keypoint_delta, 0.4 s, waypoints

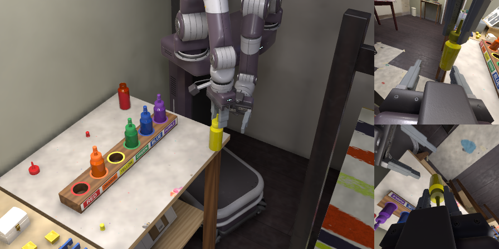R 101 838 1092, -1 100 -1, 45 0 -89, 32. L 148 901 1142, -31 26 -91, -95 0 32, 68. Base. Camera 997, 0 62 79, 100 0 0

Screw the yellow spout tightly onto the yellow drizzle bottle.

R518498501506500459498500541 L500500500 B500500500
